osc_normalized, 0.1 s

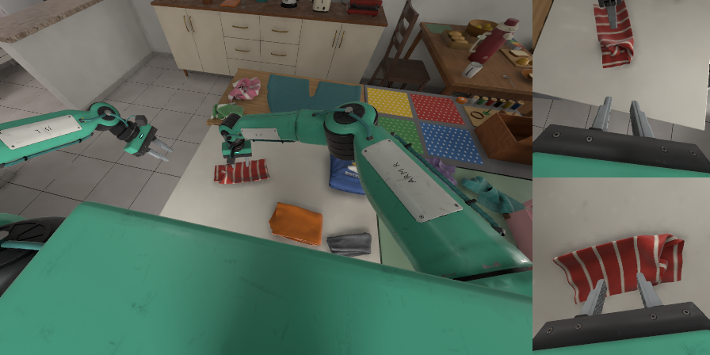R 549 224 872, 0 0 -100, -30 95 0, 50. L 469 479 969, 13 -50 -86, -99 -3 -13, 30. Base. Head 12 58. Camera 122 19 1502, 52 11 -85, 21 -98 0

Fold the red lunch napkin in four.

[0.002, -0.001, -0.020, 0.000, 0.000, 0.000, 0.10, 0.000, 0.000, 0.000, 0.000, 0.000, 0.000, 0.45, 0.000, 0.000, 0.000, 0.000, 0.000]
